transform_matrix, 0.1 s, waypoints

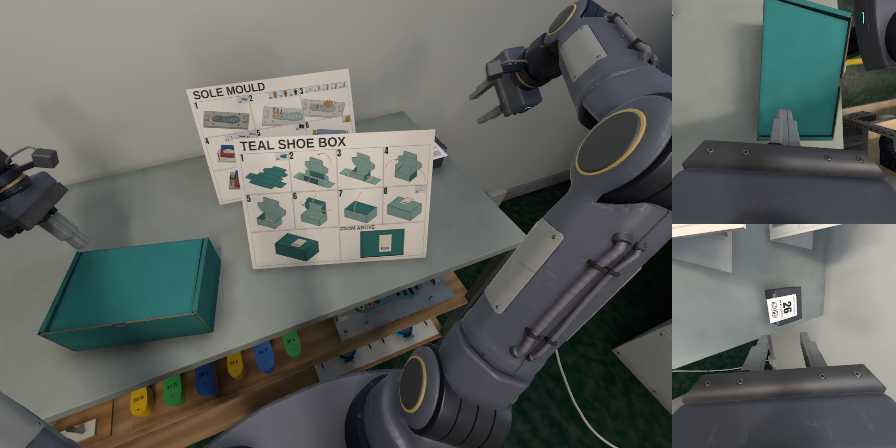R 507 -549 280, 57 0 -82, 82 -1 57, 46. L 529 296 175, -23 -26 -94, -96 22 18, 0. Base. Head -21 50. Camera 44 -28 630, 59 -23 -77, -36 -93 0
right matrix: 0.007 0.820 0.573 0.507 1.000 -0.008 -0.002 -0.549 0.003 0.573 -0.820 0.280; gripper: 0.046
left matrix: -0.163 -0.959 -0.234 0.529 -0.939 0.223 -0.261 0.296 0.302 0.177 -0.937 0.175; gripper: 0.000
base: 0.000 0.000 0.000
head: -0.373 0.881

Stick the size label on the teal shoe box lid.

right matrix: 0.008 0.819 0.574 0.583 1.000 -0.008 -0.003 -0.555 0.002 0.574 -0.819 0.151
left matrix: -0.163 -0.959 -0.234 0.529 -0.938 0.224 -0.264 0.297 0.305 0.176 -0.936 0.175
head: -0.365 0.881
